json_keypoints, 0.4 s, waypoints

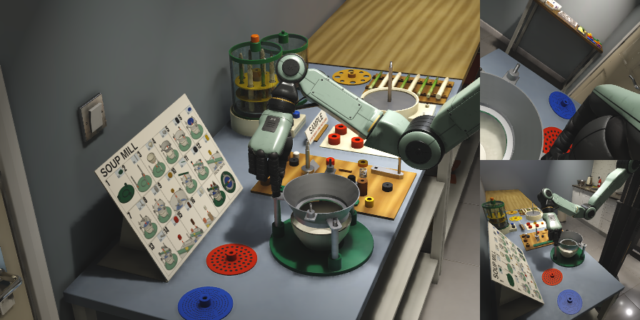R 648 159 158, 1 4 -100, 0 100 4, 0, tips 19 47 149, 23 64 151, 7 52 89, -13 48 80. Base. Camera -66 1457 1059, 46 -74 -49, -87 -50 -6
{"arm": {"points": [647.2, 154.1, 277.9, 647.9, 148.6, 157.6, 647.9, 168.5, 158.3], "thumb": [19.3, 47.2, 149.5], "index": [22.5, 64.1, 150.9], "middle": [7.4, 52.0, 89.4], "ring": [-13.4, 48.4, 79.9]}, "base": [0.0, 0.0, 0.000]}

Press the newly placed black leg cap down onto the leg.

{"arm": {"points": [648.4, 155.1, 262.3, 648.0, 148.5, 142.0, 647.9, 168.8, 142.6], "thumb": [20.3, 61.5, 144.1], "index": [24.6, 48.8, 145.5], "middle": [8.6, 52.0, 84.3], "ring": [-13.4, 48.4, 75.8]}, "base": [-0.1, 0.0, 0.000]}
